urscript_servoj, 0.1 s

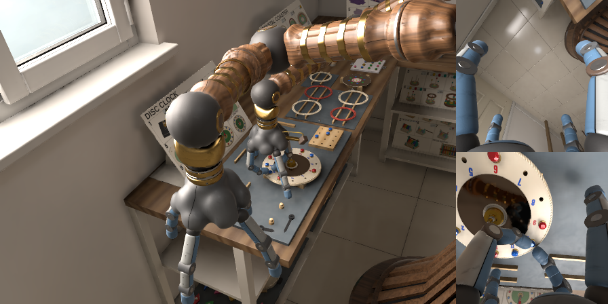R joints 22 55 -96 94 54 -87 25, 582 46 46, 1 0 -100, 65 76 0, 10, tips 0 -15 162, 123 0 175, 0 15 162, -116 0 176. L joints -18 74 88 124 -77 -101 -14, 446 550 290, 0 0 -100, 0 -100 0, 195, tips 0 110 179, 110 0 179, 0 -110 179, -110 0 179. Torso joints 434. Camera 141 939 867, 45 -67 -59, -87 -48 -11
servoj([0.3915, 0.9663, -1.6791, 1.6466, 0.9490, -1.5223, 0.4371]) # right
rq_move(242) # right
set_thumb([0.000, -0.015, 0.162]) # right
set_index([0.123, 0.000, 0.175]) # right
set_middle([0.000, 0.015, 0.162]) # right
set_ring([-0.116, 0.000, 0.176]) # right
servoj([-0.3208, 1.2868, 1.5355, 2.1648, -1.3492, -1.7567, -0.2478]) # left
rq_move(0) # left
set_thumb([0.000, 0.110, 0.179]) # left
set_index([0.110, 0.000, 0.179]) # left
set_middle([0.000, -0.110, 0.179]) # left
set_ring([-0.110, 0.000, 0.179]) # left
set_torso([0.434])

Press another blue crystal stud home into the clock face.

servoj([0.4095, 0.9817, -1.6808, 1.6788, 0.9640, -1.5376, 0.4283]) # right
rq_move(234) # right
set_thumb([0.000, -0.017, 0.162]) # right
set_index([0.134, 0.000, 0.168]) # right
set_middle([0.000, 0.017, 0.162]) # right
set_ring([-0.130, 0.000, 0.169]) # right
servoj([-0.3212, 1.2859, 1.5371, 2.1654, -1.3475, -1.7560, -0.2479]) # left
set_torso([0.435])
